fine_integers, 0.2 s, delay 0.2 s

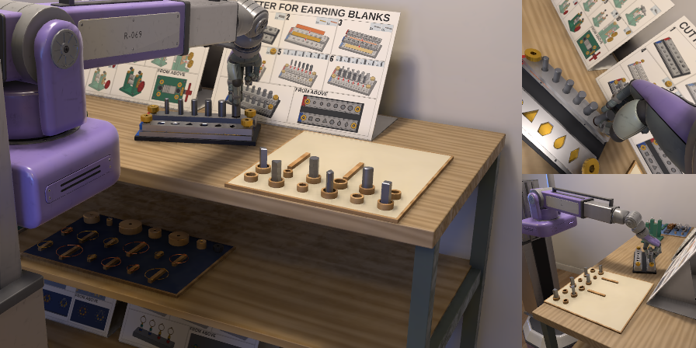R 758 27 81, -4 0 -100, 85 53 -4, 13, tips 15 34 122, 24 61 123, 6 63 123, -8 29 66, -17 31 59. Base. Camera -864 -854 626, 83 42 -37, 45 -89 1
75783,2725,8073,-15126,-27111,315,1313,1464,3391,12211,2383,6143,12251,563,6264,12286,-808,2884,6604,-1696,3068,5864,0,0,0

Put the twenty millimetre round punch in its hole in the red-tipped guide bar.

75797,2739,7759,-17254,-25765,285,0,1493,4159,11983,2325,5817,12178,557,5802,12104,-865,2901,6382,-1598,3082,6030,-1,4,0
